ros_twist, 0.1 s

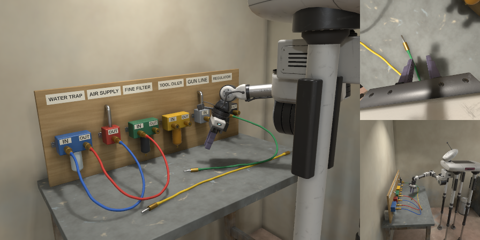R 703 -105 97, 23 31 -92, 79 -61 0, 31. Base. Camera -156 637 488, 79 -56 -24, -59 -81 -4

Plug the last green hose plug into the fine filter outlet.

twist: {linear: {x: -0.041, y: 0.117, z: -0.052}, angular: {x: -0.09, y: 0.04, z: 0.42}}
gripper: {position: 0.031}
cmd_vel: {linear: {x: 0.000, y: 0.000}, angular: {z: 0.00}}
